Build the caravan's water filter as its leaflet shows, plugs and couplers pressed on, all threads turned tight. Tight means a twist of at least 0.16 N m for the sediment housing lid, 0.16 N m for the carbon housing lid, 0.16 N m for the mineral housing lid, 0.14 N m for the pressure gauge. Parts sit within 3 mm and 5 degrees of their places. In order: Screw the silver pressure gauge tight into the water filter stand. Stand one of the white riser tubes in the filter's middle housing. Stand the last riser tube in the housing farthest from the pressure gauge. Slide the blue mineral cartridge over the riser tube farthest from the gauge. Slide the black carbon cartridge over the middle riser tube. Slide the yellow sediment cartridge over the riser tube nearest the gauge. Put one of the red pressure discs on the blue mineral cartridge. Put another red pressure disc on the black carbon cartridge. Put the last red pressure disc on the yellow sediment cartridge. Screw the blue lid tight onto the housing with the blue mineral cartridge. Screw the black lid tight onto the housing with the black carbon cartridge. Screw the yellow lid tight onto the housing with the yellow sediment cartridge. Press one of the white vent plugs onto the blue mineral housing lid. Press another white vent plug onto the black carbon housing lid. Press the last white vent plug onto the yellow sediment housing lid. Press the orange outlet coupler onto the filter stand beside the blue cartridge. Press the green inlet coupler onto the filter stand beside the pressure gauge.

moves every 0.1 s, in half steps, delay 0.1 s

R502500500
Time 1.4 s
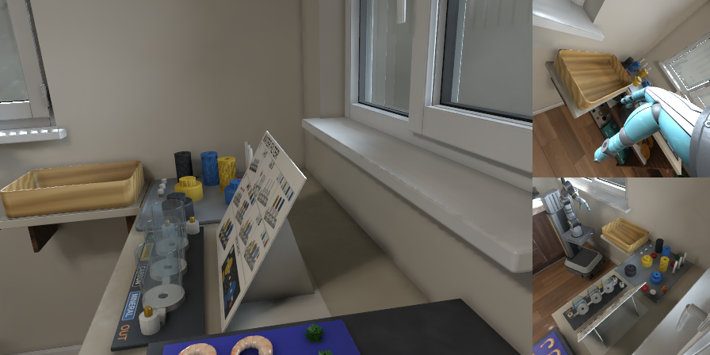C518 R270543516500600500589500545080t513490603i518589604m503590605e187544500

B503498498
B509491491
B518482482
B527473474
B535465467
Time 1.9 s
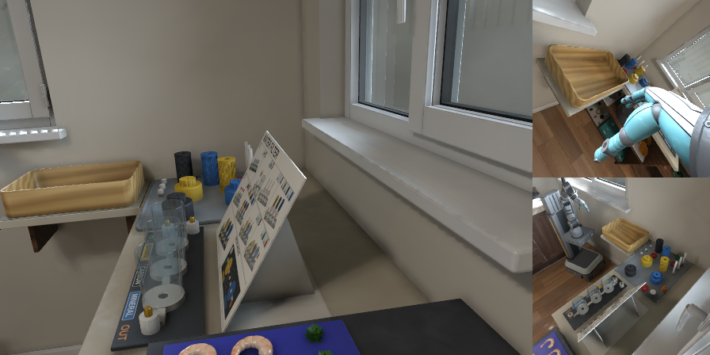C518 R277543511500600500591500542080t513490603i518589604m503590605e192544498

B541459461
B544454457
B546452455
B546452454
B545454456
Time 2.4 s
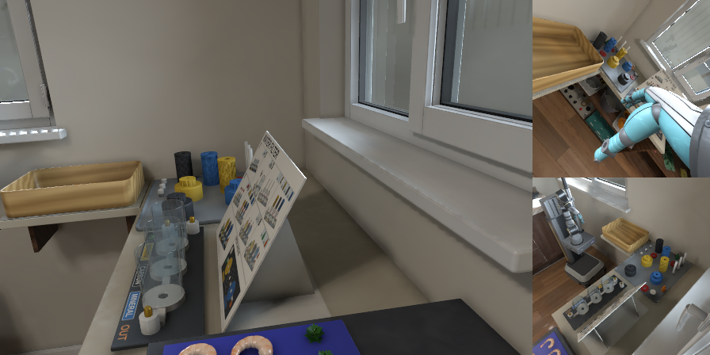C518 R311543481500600500597500526080t513490603i518589604m503590605e226544481

B541458460
B536464465
B529471472
B521479480
B511489489
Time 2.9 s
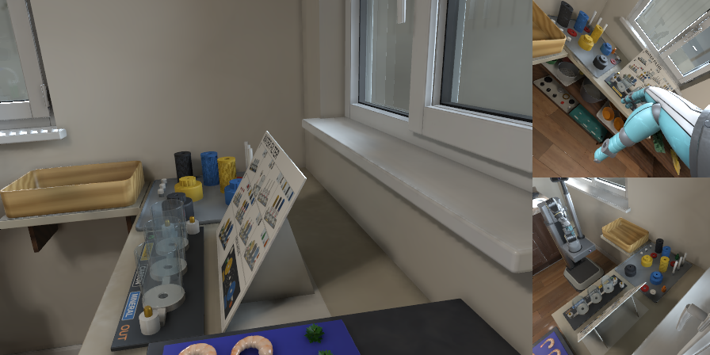C518 R331543457500600500599500515080t513490603i518589604m503590605e245544468

B506497496
B508500500
B517500501
B527500500
B536500500
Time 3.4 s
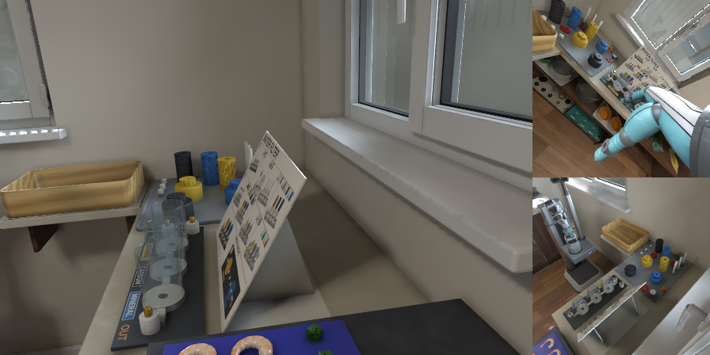C518 R338543455500600500599500514080t513490603i518589604m503590605e255544466

B545500500
B552499500
B558499500
B563500500
B568500500
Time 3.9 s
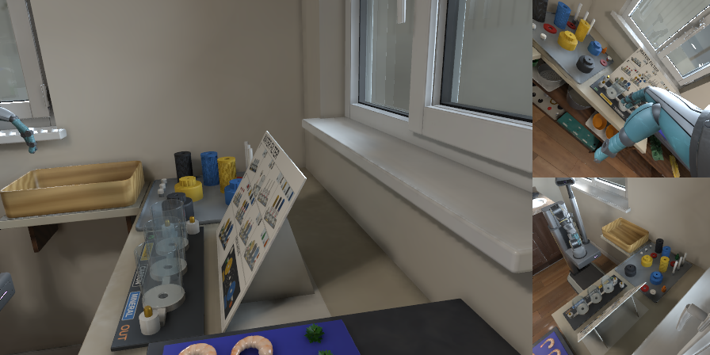C518 R366543459500600500599500514080t513490603i518589604m503590605e282544470

B571500500
B573499500
B573499500
B572499500
B570500500
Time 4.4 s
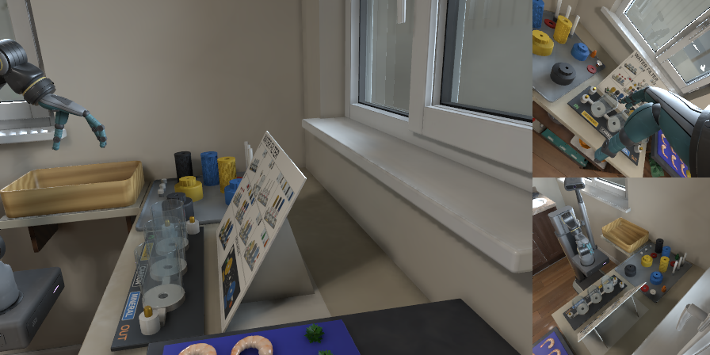C518 R403543464500600500599500514080t513490603i518589604m503590605e319544475

B567500500
B562500500
B556499500
B550499500
B542500500
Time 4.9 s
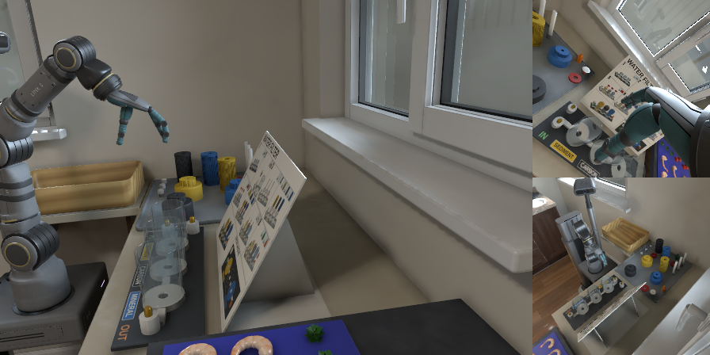C518 R434543468500600500599500514080t513490603i518589604m503590605e350544479

B534500500
B524500500
B515500500
hold
hold
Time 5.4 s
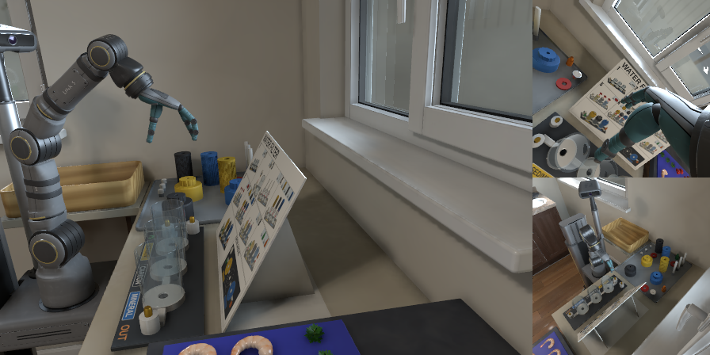C518 R445543470500600500599500514080t513490603i518589604m503590605e361544481

hold
hold
hold
hold
R502492500e500492500
R502480500e500480500
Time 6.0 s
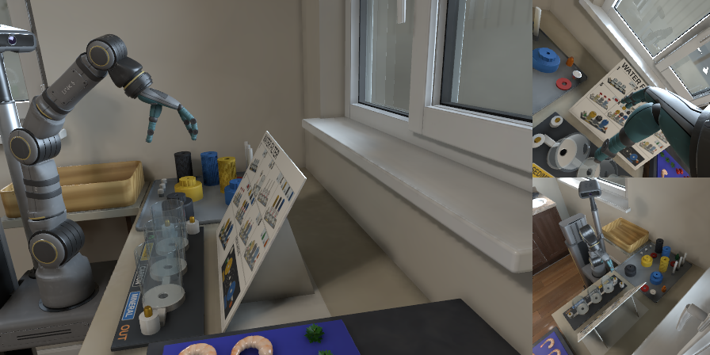C518 R445542470500600500599500514080t513490603i518589604m503590605e361544481

R502464498e500464500
R500450498e502454500
R500438498e510450499
R502440500e508450499
R502444500e504450498
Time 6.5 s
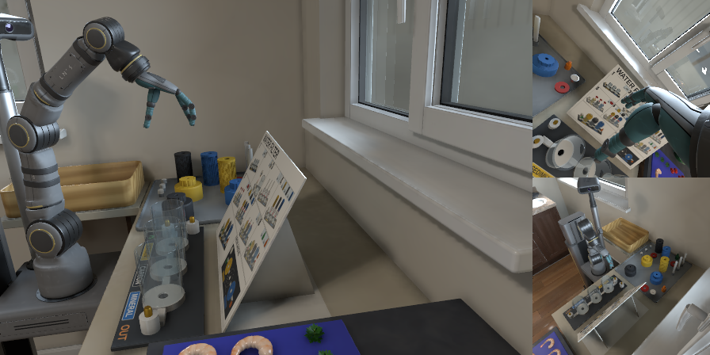C518 R445532470500600500599500514080t513490603i518589604m503590605e362535481

R502450500e500450500
R502450498e500450500
R502450498e500450500
R502450500e500450500
R500450500e498450500
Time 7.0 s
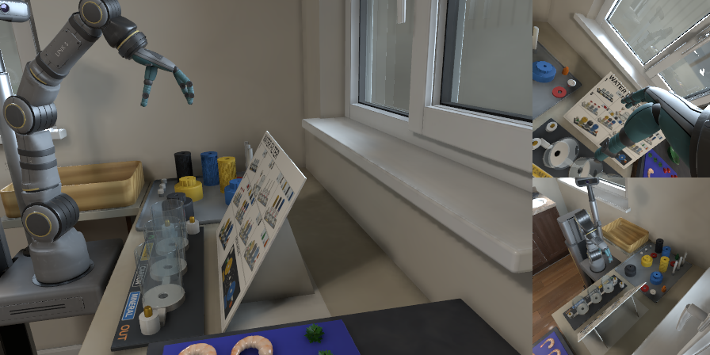C518 R445520470500600500599500514080t513490603i518589604m503590605e362524480

R500450500e500450500
R502452498e498450500
R502450498e500450500
R502450498e500450500
R502456500e494450502
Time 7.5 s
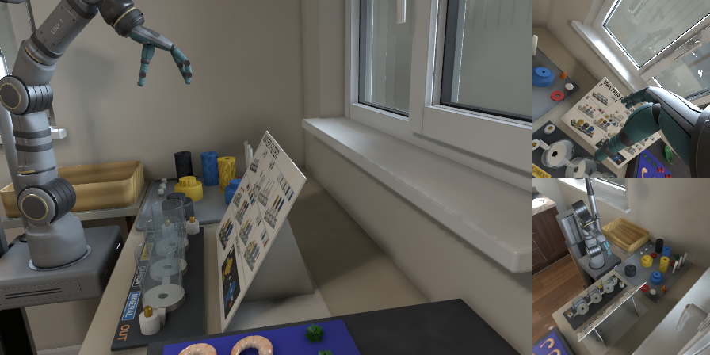C518 R445510470500600500599500514080t513490603i518589604m503590605e362515480

R502468500e488454501
Re490470501
hold
hold
hold
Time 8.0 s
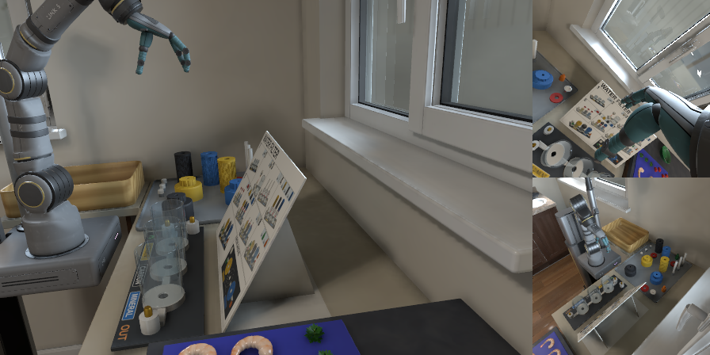C518 R445505470500600500599500514080t513490603i518589604m503590605e361507481

hold
R507512522500496500500t500502501i500498501m500497500
R513530547500494500500t500508501i500492501m500492500
R528560570500488500500t500511501i500489501m500488500
R539586579500486500500i500489500m500489500
R551606581500482500500t500513501i500494501m500497500
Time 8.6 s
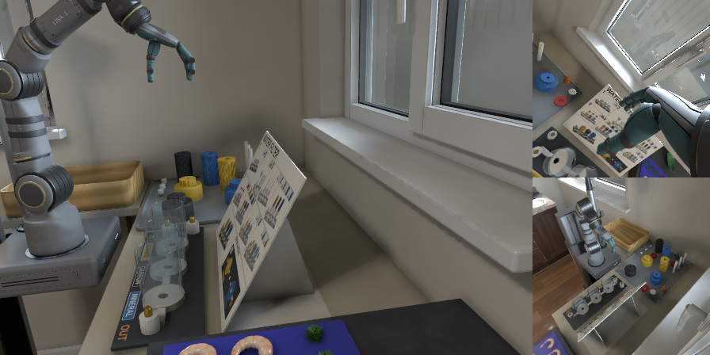C518 R449514480500600500598500520065t513500605i518577606m503578605e357507482

R553614582500480500500t500501500i500499500m500499500
R555618578500480500500t500504500i500497500m500498500
R557620574502480500500t501521498i500485499m500491499
R560620570502478500500t500500499i500501500m500498500
R560618570500478500500i500504499
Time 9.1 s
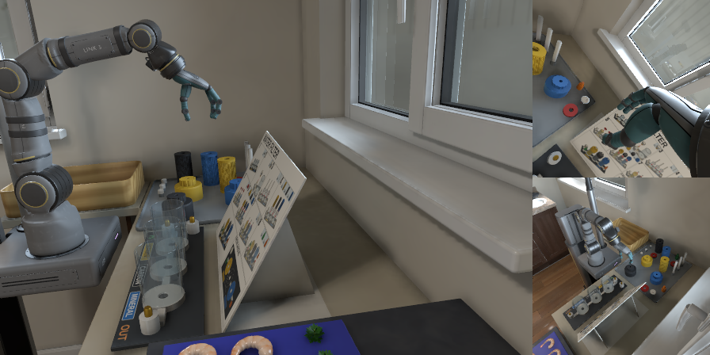C518 R461540497500600500594500535042t513515605i518568606m503572605e361507482

R562618568500478498500
R562620566500478498500t500495500m500501500
R566620562502478498500i500501500
R566622560502478500500
R571620557500480500500
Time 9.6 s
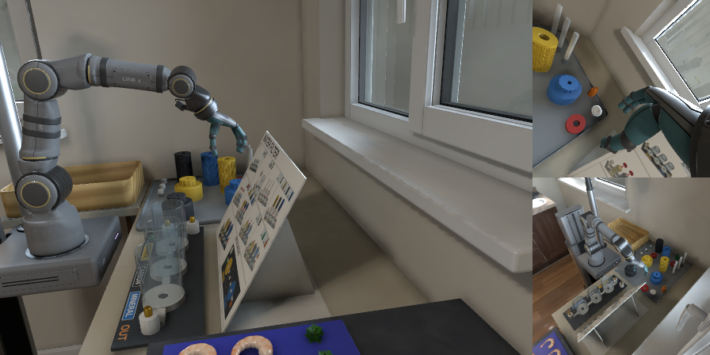C518 R473564511500600500587500548058t513504604i518575605m503575605e372508484

R571620553500482500500
R571612545500484498500
R566600536502484498500
R557578524502488498500
R543556515
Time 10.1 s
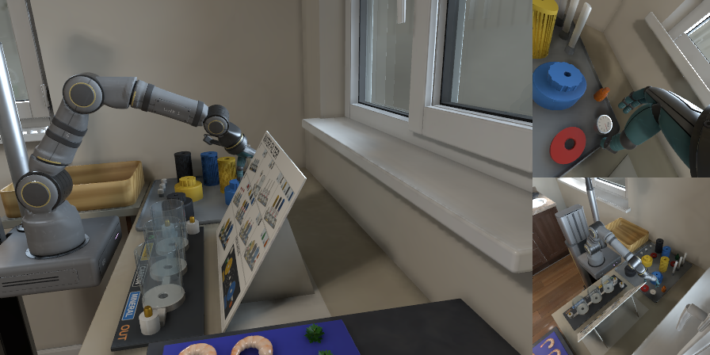C518 R489590522499600500580501561058t513504604i518575605m503575605e397519487

R526530506500496498500
R512512501
hold
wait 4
R500498498
hold
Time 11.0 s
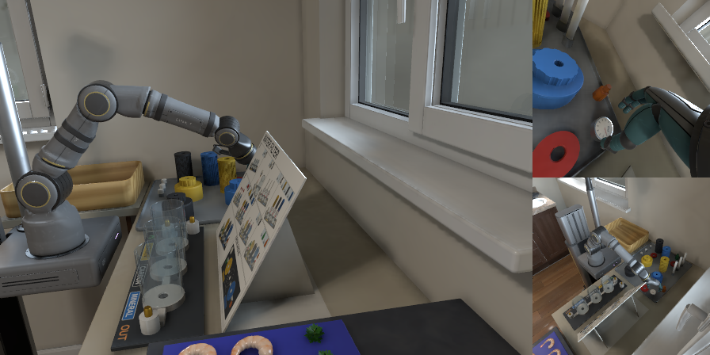C518 R492594522500600500578500562058t513504604i518575605m503575605e401522487

hold
R498512498
R498528498
R496540498
R498544498
R498542498
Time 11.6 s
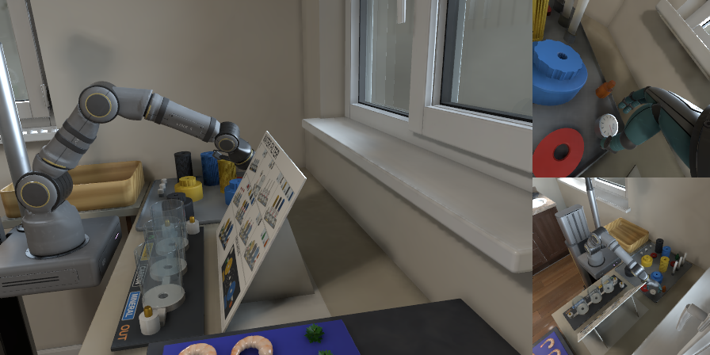C518 R491600522500600500578500562058t513504604i518575605m503575605e402523487

R500536498
R500520498
hold
hold
R500500500
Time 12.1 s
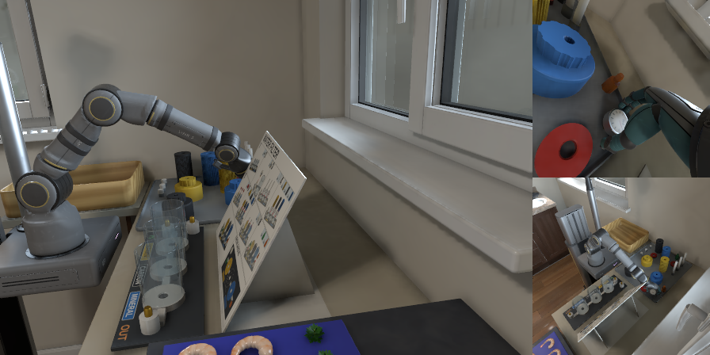C518 R491605522500600500578500562058t513504604i518575605m503575605e404525486

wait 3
Rt500506500i500493500m500494500
Rt500512500i500488500m500489500
Rt500512500i500487500m500488500
Rt500504500i500498500m500499500
Rt501511498i500494499m500498499
Rt501520495i499488497m500495498
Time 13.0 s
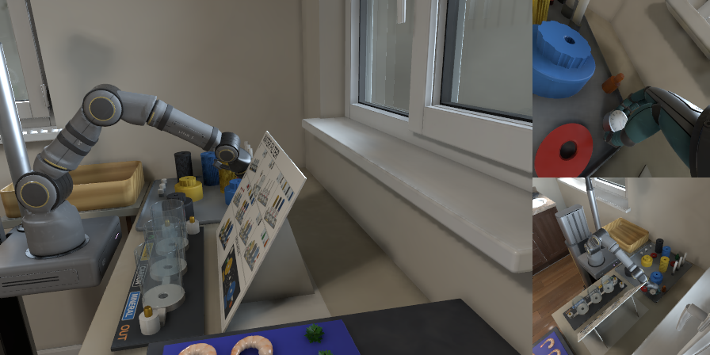C518 R491605522500600500578500562038t513514605i518564605m503565605e404525486

Rt502525493i499483496m500492498
Rt502523494m500492498
R494484496t502524493i500481496m500490498
R481458491
R453434479t502525493m501491498
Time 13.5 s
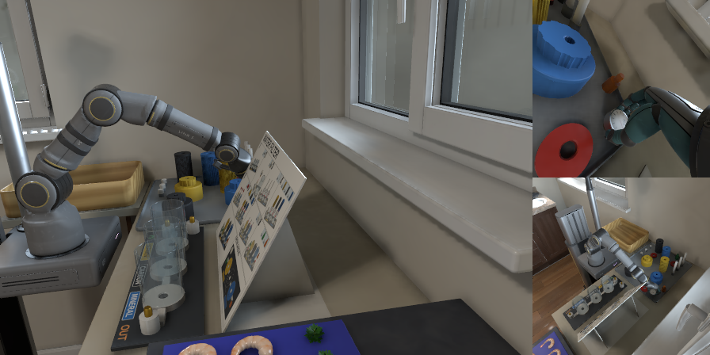C518 R491604522500600500578500562034t513517604i518563605m503564605e402523486

R422422461
R405428450500494500500
R405444446500480502500
R417462451500456502500t502524493i499484496m500492498
R433474456500428502500t502523494
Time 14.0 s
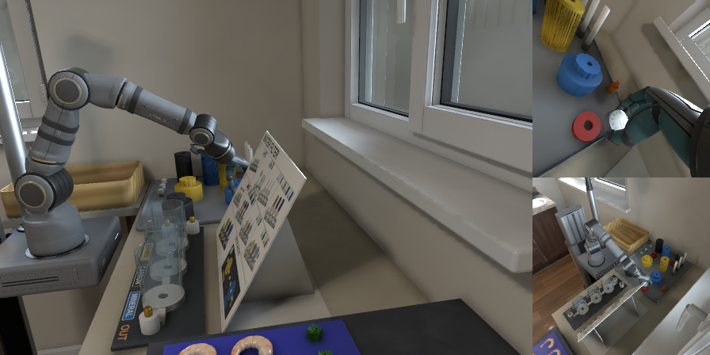C518 R476590514501600500576499565034t512516604i519562605m504564605e387513482

R442480460500406502500i498485496m500493498
R450484465500392500500t503522494
R452488467500388500500
R454492465502388502500
R454494465500388502500t502524493i500484496
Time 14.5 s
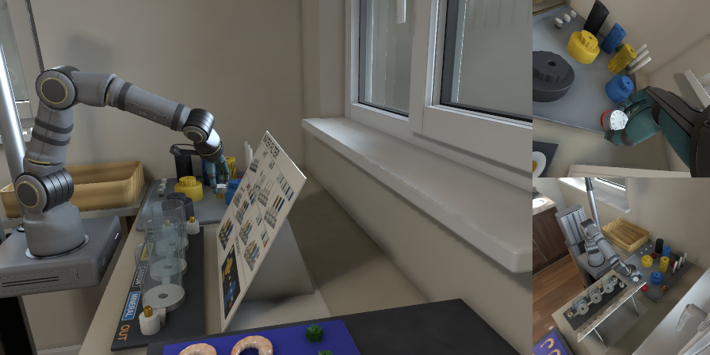C518 R462586505501600499512500599034t513516604i517563605m503563605e388514476

R456496463500388502500
R456496463500388500500
R456498461500388502500
R457502459500388502500
R459508455500388502500
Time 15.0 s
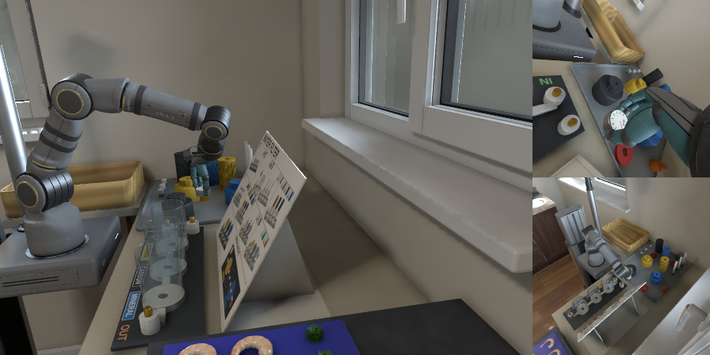C518 R452585497501600500434501575034t513516604i518563605m503563605e396519474

R467516456500396502500
R479522459500406502500
R490522467500430502500
R497514482500460500500
R501506492
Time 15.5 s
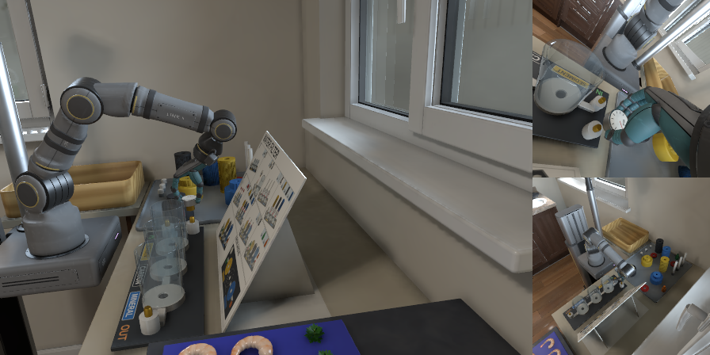C518 R446589489500600500401500515034t513516604i518563605m503563605e399521474

hold
hold
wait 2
R502502498498482500500t501523494
R504506498498464500500
R506510498498458502500
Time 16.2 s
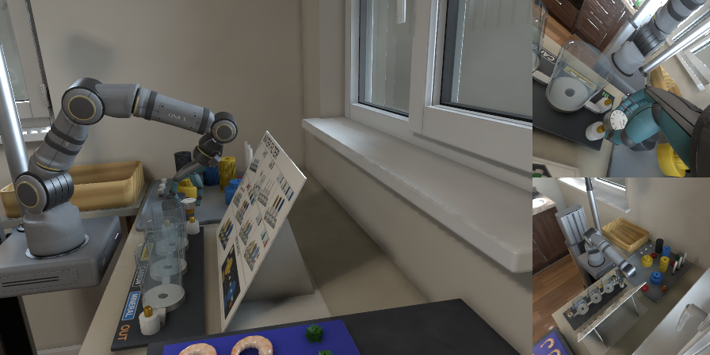C518 R446589488500600500400500507034t513516604i518563605m503564605e399521475

R504514498498464502500
R502516498498476500500
R500518500
R500520500t502522494i499485496
R500520500
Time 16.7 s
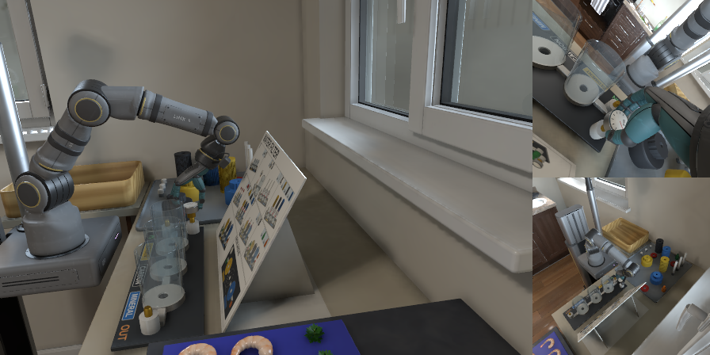C518 R447593488500600499401500485034t512516604i518563605m503564605e401522476

R500514498
R500506498500506500500
R500502500500532500500t503524493i499484496
R500502500500566500500
R498502500500600500500t503526493i499483496m501493499
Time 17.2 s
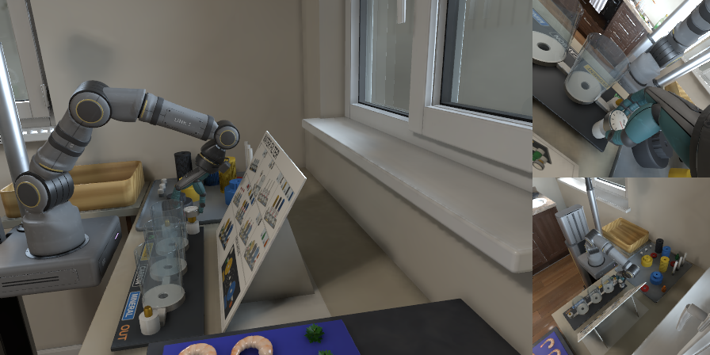C518 R447595488500600498400500495034t513516604i518562605m503563605e401523475

R498502500500622500500t503526492m501492498
R500502500502636500500
R500502502502640500500t502525493
R500502502502642500500m500493499
R500502502500640500500
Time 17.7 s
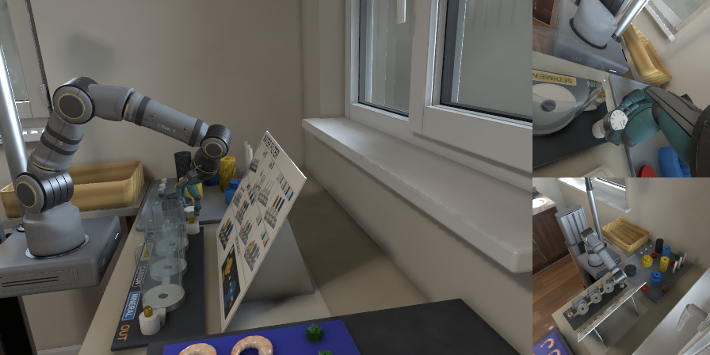C518 R446595488499600499437500577034t513516604i517562605m504563605e392517470

R502502502500640502500t502524493i500484496
R504502502500640500500t502523494i500485496
R504502502502642500500t502522494
R504502502502642500500i499486497m500494499
R504502500502642500500t501521495
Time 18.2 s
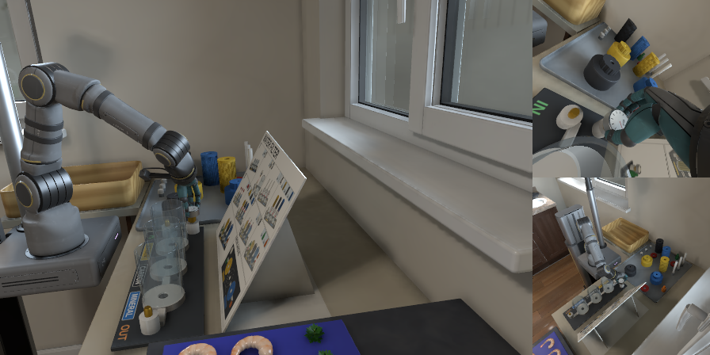C518 R446595489499600500536500593034t513515604i518562605m503563605e372508478

R504502500500638500500
R504502500500628500500
R504500498500616500500e436504558
R504500498500608498500t502522495i499487497
R504498498500606498500t502523494
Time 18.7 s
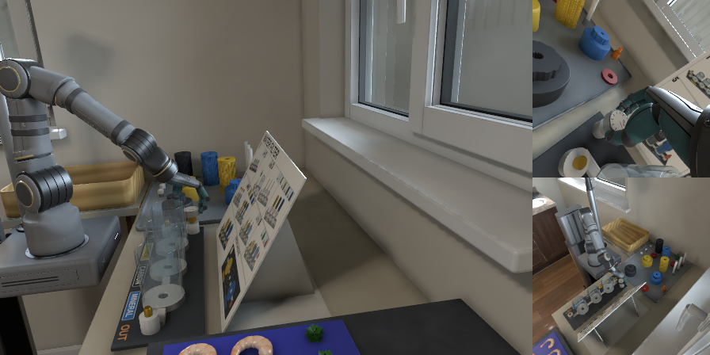C518 R447595489499600501597501523034t513515604i518562605m503563605e355508491

R504498500500604498500i499486496e478544651
R504500498500610500500m501494498
R504502498500622500500
R504502496500634500500
R502502496500640500500
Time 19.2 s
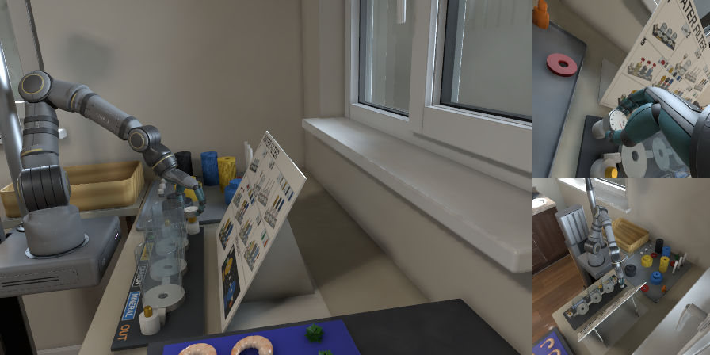C518 R447595489501600501582500443034t512515604i518562605m504563605e354527529

R502502496502640500500t503525493i499485496
R502502496502640500500t503526493m500493498
R500502496500640500500t504527492i499484496e613564515
R500502496500640500500e619530486
R500502496500640500500e619504464
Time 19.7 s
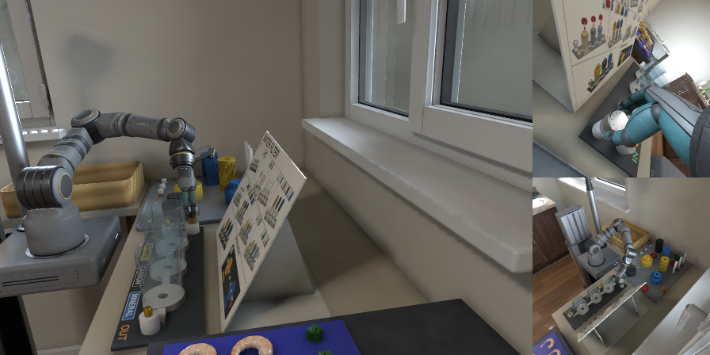C518 R447595489501600499490499401034t512515604i518562605m504563605e376548541

R500502498502638500500e616484443
R500502498502638500500e607474431
R498500498502638500500e593464420
R498500500502630500500e575474427
R498500500502614500500
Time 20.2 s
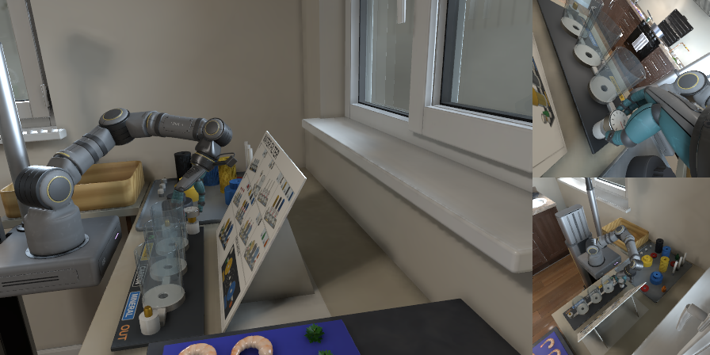C518 R447595488500600498409500459034t512515604i518561605m503563605e398543527

R500500500502582500500
R500500500502546500500e517498479
hold
Rt505526493
hold
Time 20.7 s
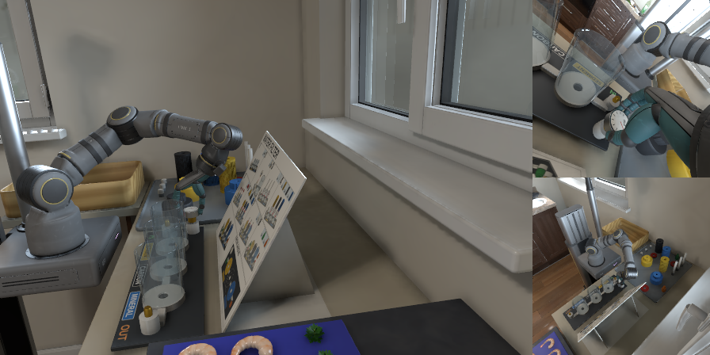C518 R447595488499600498400499505034t512516604i518562605m503563605e402543522

Rt505524494i499486497
Rt502512498i499493499m500497500
Rt499500500i501500500m500500501
Rt500499500i500501500m500501500
Rt500499500i500502500m500502500
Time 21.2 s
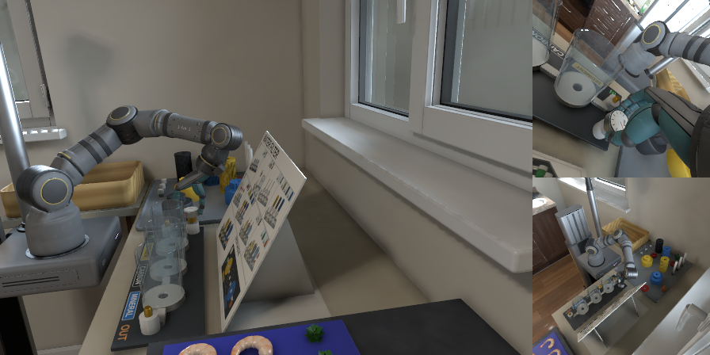C518 R447595488499600498400499506037t511514604i518563605m503564605e403543522

Rt500499500i500502500m500502499
Rt500497500i500503500m500503500
Rt501491500i500508500m500508500
Rt501493500m500506500
hold
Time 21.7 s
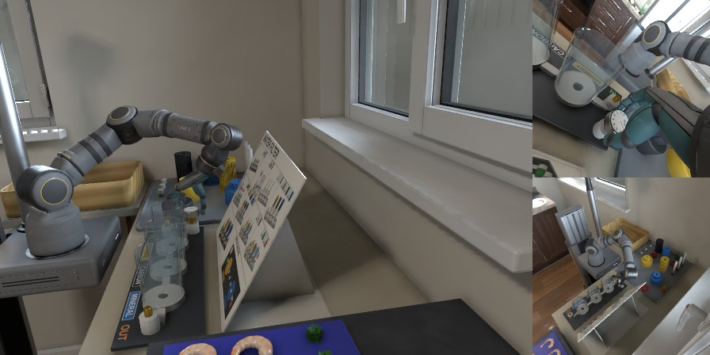C518 R447596488499600498400500505052t512507604i518571605m503571605e402543522

Rt501499500
R502498500500480500500
R502498500500450500500
R502500500500414500500
R502500498500386500500
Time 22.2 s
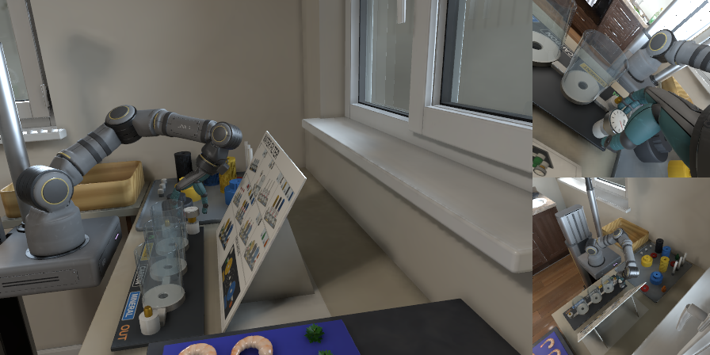C518 R447595488500600499402500480054t513506604i518572605m503572605e399542524

R502498500500370500500e417466541
R502498500500364500500
R502498500500364500500
R500500500500364500500
R500498500500364500500e383434484
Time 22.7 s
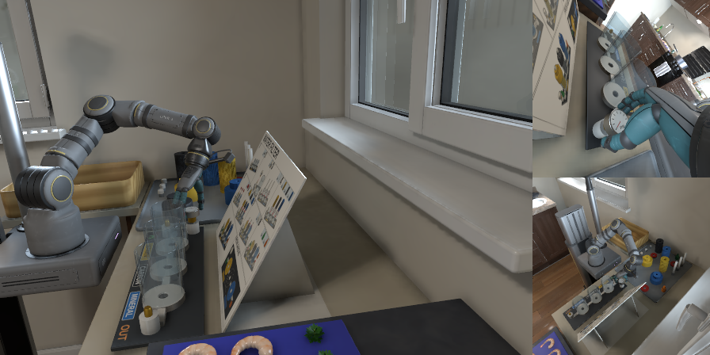C518 R447595488501600500455500411054t513506604i518572605m503572605e384535531

R500500500500362500500
R500500500500362500500
R500500500500364500500
R500500502500364498500
R500500502500364498500
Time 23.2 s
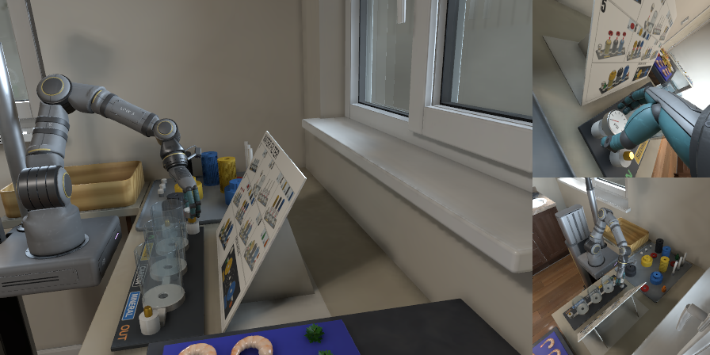C518 R447595489500600501555501416054t513506604i518572605m503572605e360520521

R500504502500376500500e470446368
R500504502500396500500
R502502500498412500500e498478408
R500500498498420498500
R500500496498420498500
